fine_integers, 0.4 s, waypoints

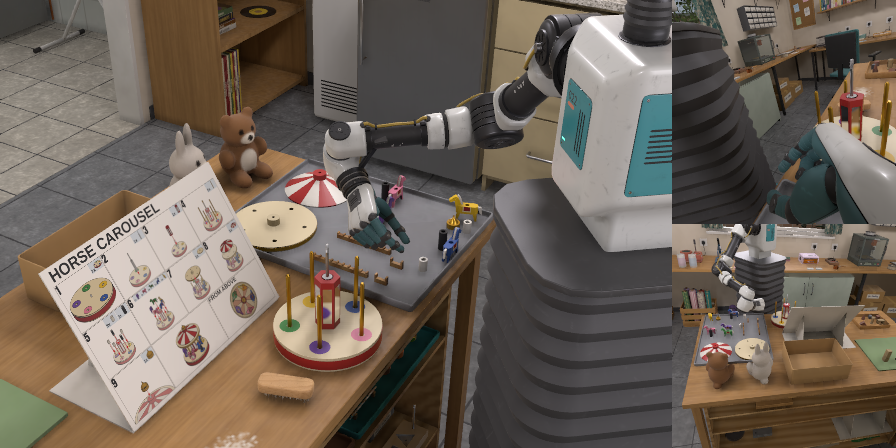R 245 -314 912, -65 43 -62, 45 88 13, 13, tips 15 27 124, 16 66 125, 6 44 72, -10 40 64, -21 39 58. Base. Camera 570 1076 1860, -12 -84 -54, -99 14 0
24452,-31406,91229,-4680,-22277,-4012,1256,1540,2731,12377,1551,6609,12496,638,4363,7186,-983,4024,6376,-2147,3929,5759,0,0,0

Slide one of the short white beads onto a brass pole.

18707,-36420,86251,-1607,-26148,-539,1732,1540,2431,12477,1544,6951,12501,632,4390,7460,-934,4025,6554,-2147,3929,5959,1,-6,-2
